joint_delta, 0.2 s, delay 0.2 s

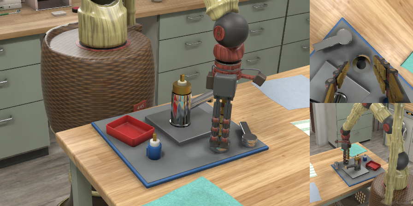R joints 11 21 31 91 0 36 142, 589 -110 57, 1 0 -100, 45 -89 1, 64. Torso joints 253. Camera 1138 -1024 674, -58 68 -45, 76 65 2

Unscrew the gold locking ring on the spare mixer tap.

R503397479563499560596506
